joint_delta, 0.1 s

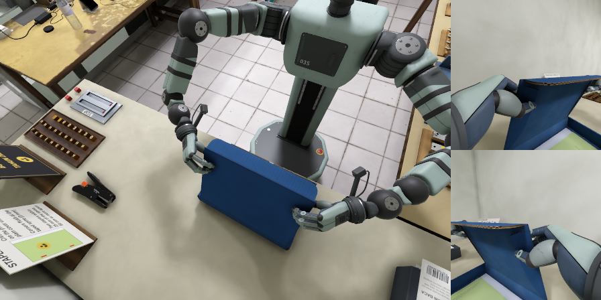R joints 116 26 6 78 -63 -1 -3, 616 -119 1012, 4 89 -45, 90 16 40, 2, tips 17 33 103, 25 48 103, 4 47 103, -10 45 102. L joints 71 57 105 91 8 -17 -49, 610 138 1021, 10 -89 -43, -90 10 -41, 2, tips 12 -32 104, 14 -47 104, 3 -46 103, -10 -45 101. Torso joints 687. Base. Camera 812 91 1606, -38 -30 -87, -52 85 -6

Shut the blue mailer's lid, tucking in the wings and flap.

R478513489550440544370498t498525487i492486493m500494497r500498499 L445527490548406511429498t503474487i503515493m501507497r500503499 B500500500
